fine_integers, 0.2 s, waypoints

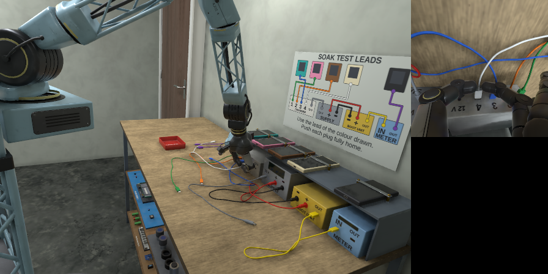R 714 -282 33, 33 3 -94, 32 94 15, 8, tips 0 -17 158, 30 124 157, 0 14 161, -30 124 157. Base. Camera -139 -821 489, 71 63 -32, 68 -73 7
71435,-28177,3330,4937,27651,1325,766,0,-1707,15814,3034,12413,15728,0,1389,16055,-3034,12433,15700,0,0,0

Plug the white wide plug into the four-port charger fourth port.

71590,-28082,3402,4988,27838,1360,0,0,-1112,15738,3034,12347,15778,0,462,15977,-3034,12443,15690,7,-2,0
